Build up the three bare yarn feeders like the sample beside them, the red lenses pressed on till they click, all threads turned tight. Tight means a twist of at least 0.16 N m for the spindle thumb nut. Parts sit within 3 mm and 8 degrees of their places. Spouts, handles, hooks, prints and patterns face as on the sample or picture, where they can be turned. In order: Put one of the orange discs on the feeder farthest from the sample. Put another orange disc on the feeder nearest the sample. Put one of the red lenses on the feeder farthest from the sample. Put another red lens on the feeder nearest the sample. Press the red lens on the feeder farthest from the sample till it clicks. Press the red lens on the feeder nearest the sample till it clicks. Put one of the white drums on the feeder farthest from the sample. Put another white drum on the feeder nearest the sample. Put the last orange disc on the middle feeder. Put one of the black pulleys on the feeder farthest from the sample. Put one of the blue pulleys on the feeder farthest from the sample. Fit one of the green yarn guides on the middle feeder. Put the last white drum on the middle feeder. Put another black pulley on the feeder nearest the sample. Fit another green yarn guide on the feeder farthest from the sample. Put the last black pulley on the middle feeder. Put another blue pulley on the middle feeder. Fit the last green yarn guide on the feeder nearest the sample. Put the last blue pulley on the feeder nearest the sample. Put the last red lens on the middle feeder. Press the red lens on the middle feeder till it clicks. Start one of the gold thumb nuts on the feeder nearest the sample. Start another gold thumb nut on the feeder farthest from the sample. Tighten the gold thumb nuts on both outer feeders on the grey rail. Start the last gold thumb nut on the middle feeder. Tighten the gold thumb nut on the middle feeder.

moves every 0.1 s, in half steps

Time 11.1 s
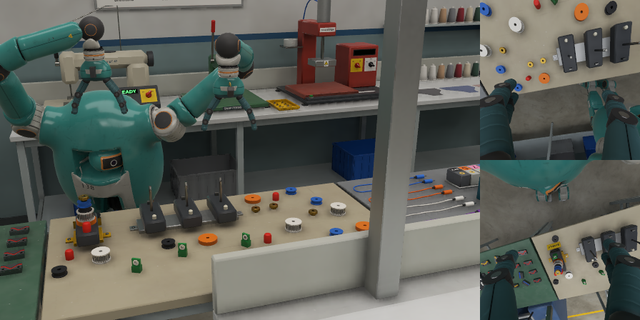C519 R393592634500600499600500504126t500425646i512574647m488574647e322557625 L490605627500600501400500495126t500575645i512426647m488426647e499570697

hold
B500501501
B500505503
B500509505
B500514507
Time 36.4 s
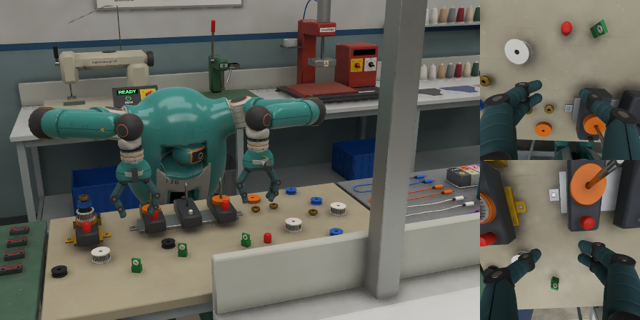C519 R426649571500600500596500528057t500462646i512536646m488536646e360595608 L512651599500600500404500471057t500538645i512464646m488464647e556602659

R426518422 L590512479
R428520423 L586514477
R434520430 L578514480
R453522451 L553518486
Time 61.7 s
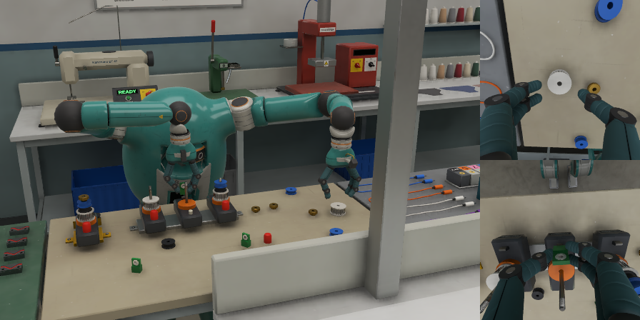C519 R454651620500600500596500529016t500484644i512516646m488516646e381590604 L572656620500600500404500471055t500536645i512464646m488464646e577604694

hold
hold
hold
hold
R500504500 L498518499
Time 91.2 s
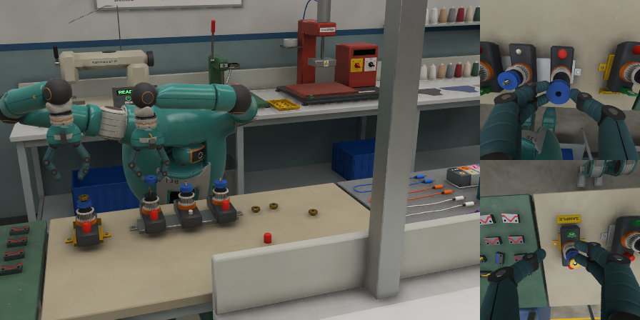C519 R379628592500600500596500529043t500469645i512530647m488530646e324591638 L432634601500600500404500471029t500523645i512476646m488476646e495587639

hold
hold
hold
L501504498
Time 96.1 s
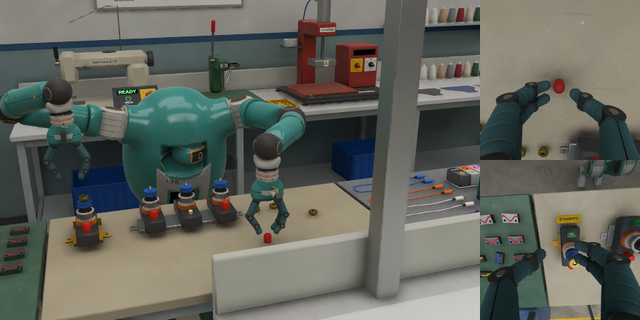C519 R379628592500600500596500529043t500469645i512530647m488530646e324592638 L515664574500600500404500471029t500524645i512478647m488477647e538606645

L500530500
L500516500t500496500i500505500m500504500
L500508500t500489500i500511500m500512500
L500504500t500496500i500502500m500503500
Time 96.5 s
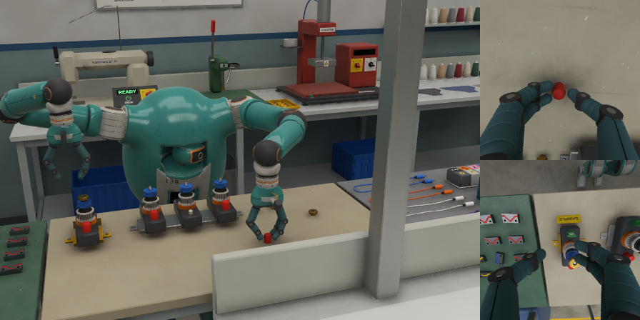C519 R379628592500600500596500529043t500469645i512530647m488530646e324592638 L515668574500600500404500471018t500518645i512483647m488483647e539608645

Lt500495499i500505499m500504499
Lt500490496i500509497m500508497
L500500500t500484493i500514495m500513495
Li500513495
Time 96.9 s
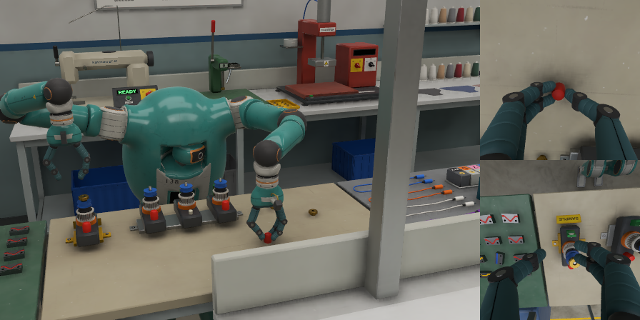C519 R379628592500600500596500529043t500469645i512530647m488530646e324592638 L515668574500600500404500471012t500515644i512486646m488486646e539608645

hold
L498496499t500487495m500510497
L491482505
L476464508
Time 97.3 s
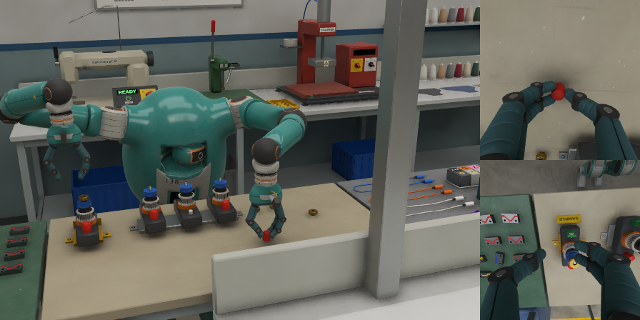C519 R379628592500600500596500529043t500469645i512530647m488530646e324592638 L513665575500600500404500471012t500514644i512486646m488486646e539607645

L449460518
L424466528
L411472533
L407474535
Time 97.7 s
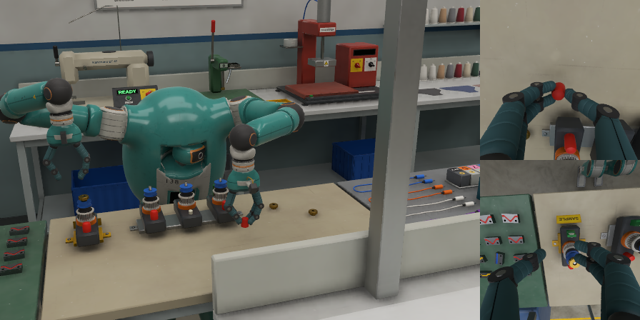C519 R379628592500600500596500529043t500469645i512530647m488530646e324592638 L499658580500600500404500471012t500514644i512486646m488486646e537603645

L407474535e475476492
L405474536
L406474535
L406474535
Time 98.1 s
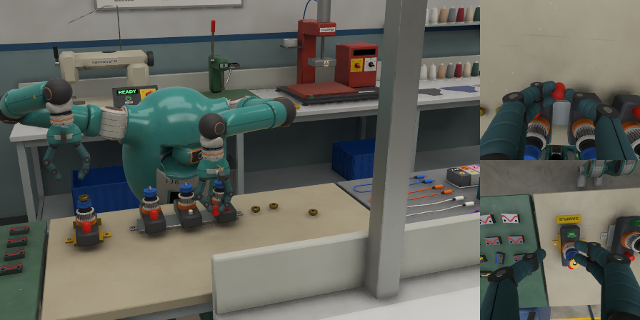C519 R379628592500600500596500529043t500469645i512530647m488530646e324592638 L477652589501600500404501471012t500514644i512486646m488486646e530598642

L414476532
L422480529
L443494521
L467508513
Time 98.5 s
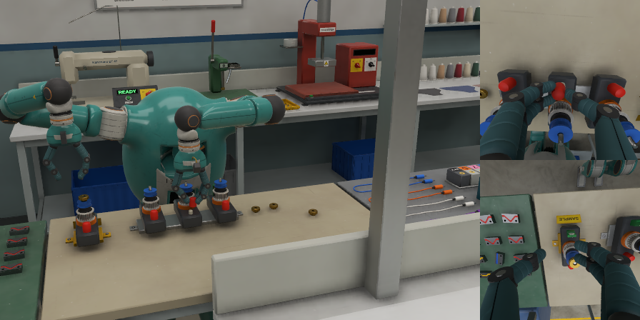C519 R379628592500600500596500529043t500469645i512530647m488530646e324592638 L462649595501600500404501471012t500514644i512486646m488486646e522595640

L487510505499500502500
hold
hold
hold
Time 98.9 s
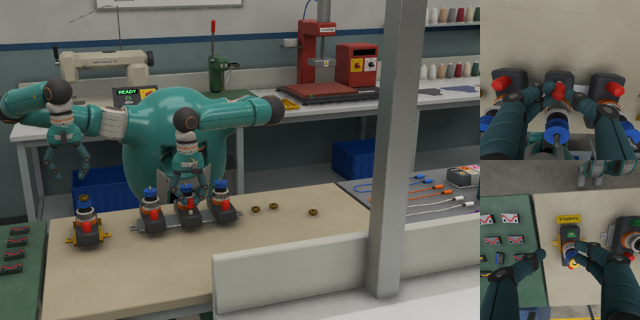C519 R379628592500600500596500529043t500469645i512530647m488530646e324592638 L461650595500600500404500471012t500514644i512486646m488486646e521596640

L498504499502500496500
L498506499503500493500
L497506501
L499508502
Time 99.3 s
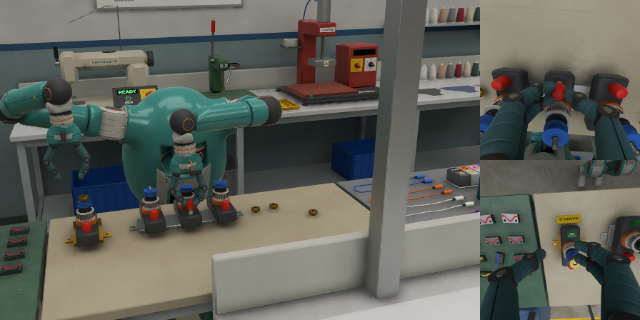C519 R379628592500600500596500529043t500469645i512530647m488530646e324592638 L461651595503600501404503471012t500514644i512486646m488486646e519596639

L500510500
L500510500
L500512500
L500512500
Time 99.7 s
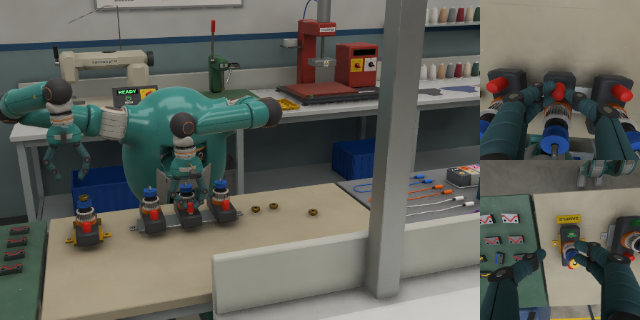C519 R379628592500600500596500529043t500469645i512530647m488530646e324592638 L461654595503600501404503471012t500514644i512486646m488486646e519597639

L500512500
L500510500t500490496i500509497m500508497
L500506500t500497499i500503499m500503499
L500504500t500501500i500499500m500499500
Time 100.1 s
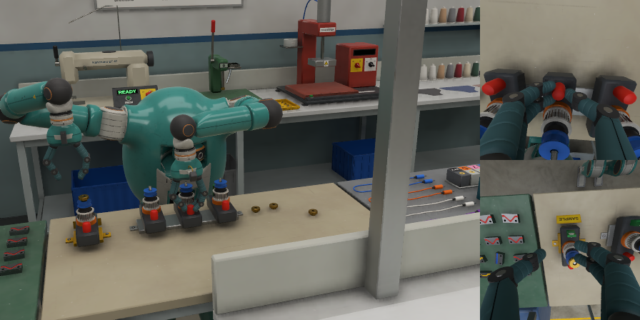C519 R379628592500600500596500529043t500469645i512530647m488530646e324592638 L461655595503600501404503471013t500515645i512485646m488486646e519598639

Lt500502500i500498500m500498500
Lt500503500i500497500m500497500
Lt500504500i500496500m500496500
Lt500506500i500494500m500494500
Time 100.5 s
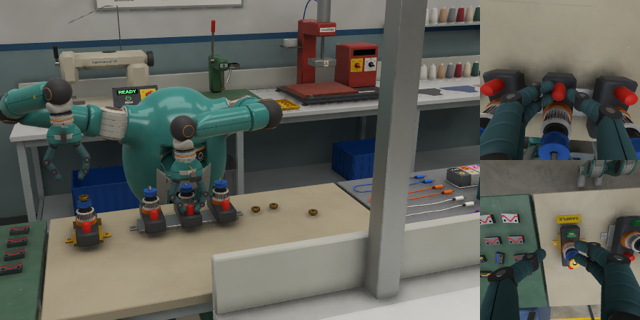C519 R379628592500600500596500529043t500469645i512530647m488530646e324592638 L461656595503600501404503471020t500519645i512482646m488482646e519598639

Li500496500
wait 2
Lt500500501
hold
L500496500
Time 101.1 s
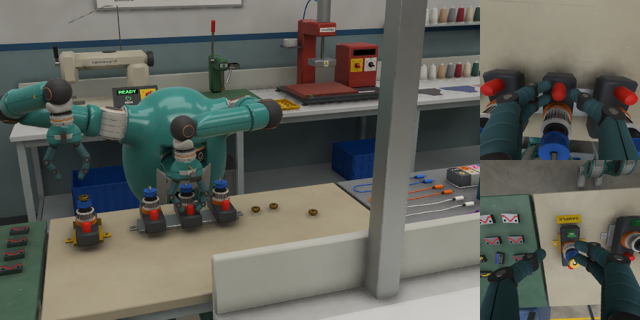C519 R379628592500600500596500529043t500469645i512530647m488530646e324592638 L461656595503600501404503471028t500523645i512478646m488478646e519598639

L500478500
L500462500
L502466501
L508480502
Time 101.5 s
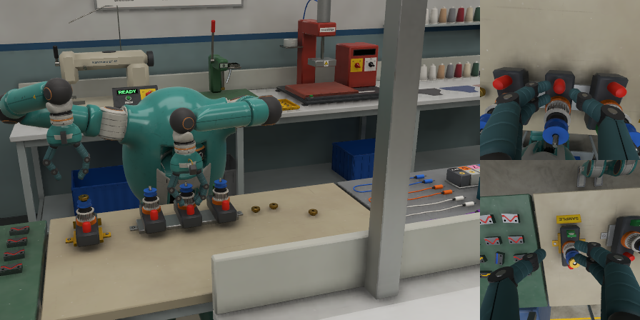C519 R379628592500600500596500529043t500469645i512530647m488530646e324592638 L461650595503600501404503471027t500523646i512478646m488478646e519595639

L523494507498500504500
L535502510497500505500
L530506508498500504500
L513510504
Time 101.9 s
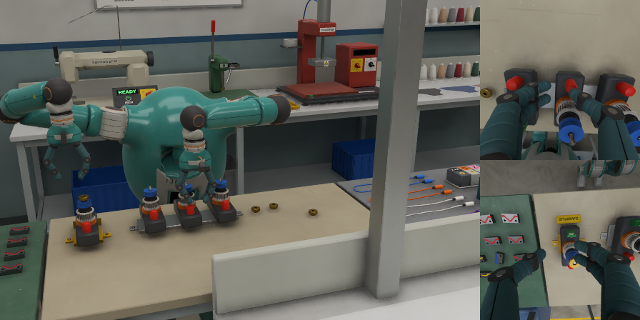C519 R379628592500600500596500529043t500469645i512530647m488530646e324592638 L467649597500600500404500471027t500523646i512478646m488478646e526596641

L504514502
L500516500
L500520500t500501500
L503526499
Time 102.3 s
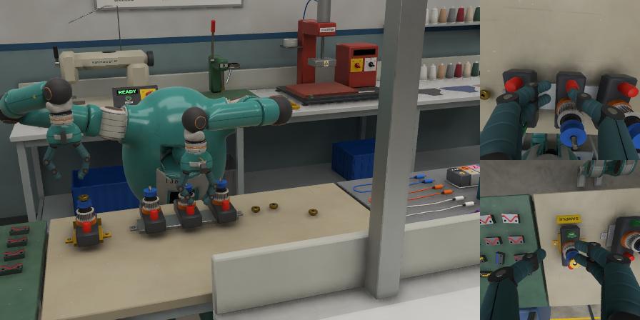C519 R379628592500600500596500529043t500469645i512530647m488530646e324592638 L466651597499600499404499471026t500521644i512478646m488478646e527597642

L504530500t500503501
R505502498500498500500t500503500i500496500m500496500 L504530500t500504502
R527502504500490500500i500497500m500497500 Lt500505503
R553504510500482500500i500497500e520492476 L506526501
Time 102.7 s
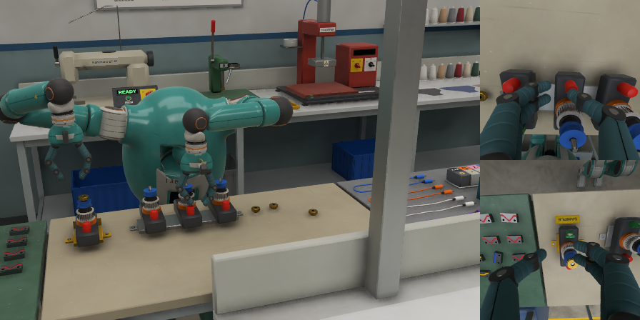C519 R381629593500600499595500532039t500471645i512528647m488528646e325592637 L466651597498600498404498471025t500520643i512478646m488478646e528597642

R577506515500472500500t500504499i500496499m500497499 L506510501t500507504
R594506521500466500500t500510497i500492498m500492498 L506492501t500507504e491486500
R602506523500464500500t500503500i500498500m500498500 L505474503t500506503e496478505
R603506525500462500500t500498501i500502501m500501501 L511454510501500498500t500507501i500495500m500495500e505474509
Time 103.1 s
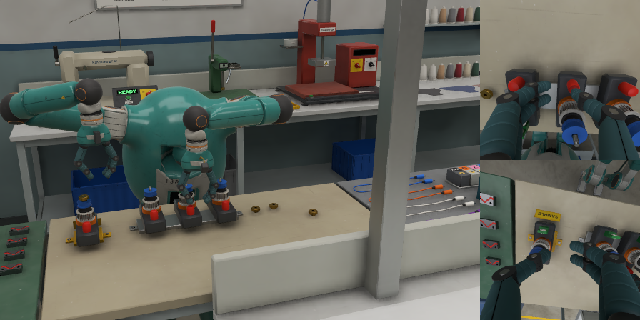C519 R400630597500600499585500553027t500478643i512522645m488523645e334589627 L467649597500600500404500471031t500526647i512478646m488478646e527595642

R602508527500462500500 L531446524t500506499i500492500m500492500e526470519
R602508527500462500500 L552448536t500504498
R603506525500464500500 L569462546i500495500
R601506524501464498500 L579478553t500500499
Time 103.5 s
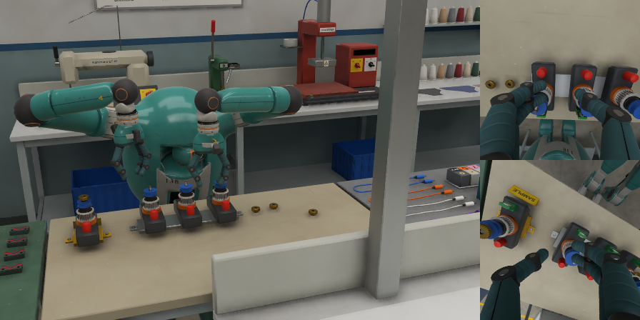C519 R420631602499600499568501573035t500474645i512526647m488525647e351588614 L475639603500600500404500471043t500531646i512472647m488471646e538589648

R601508524501462498500e590496461 L582486555
R601508524501462498500e593496467 L581488557
R601506524498464499500e597496474 L583490558
R603506525498462499500e601498480 L586490557
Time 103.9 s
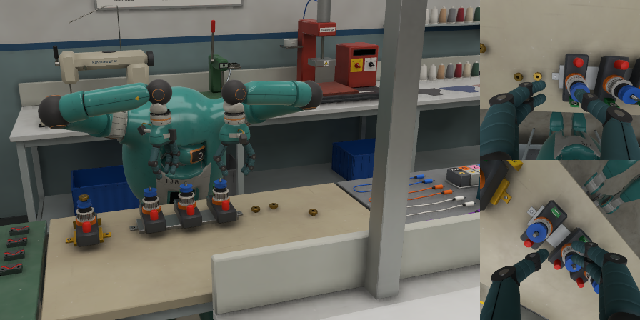C519 R446633608500600500542500591035t500474645i512526647m488525647e372587607 L496635617500600500404500471044t500531645i512470647m488470646e555589662

R603508525501462498500e602500487 L584490556
R603508525501464498500 L583490558
R603508525500464500500 L583490558
R601508524498462499500 L583490558
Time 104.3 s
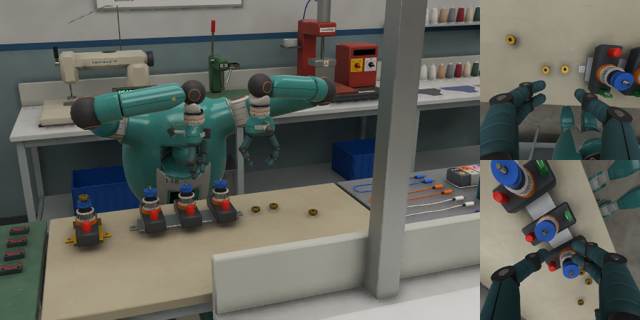C519 R469635613500600500515500599035t500474645i512526647m488525647e395588605 L515633629500600500404500471044t500531645i512470647m488470646e568590680

R603506525499462497500 L584490556e540498597
R601508524501462498500 L583490558
R601512524501462498500e598504532 L583488558
R601518526498464499500 L583490558
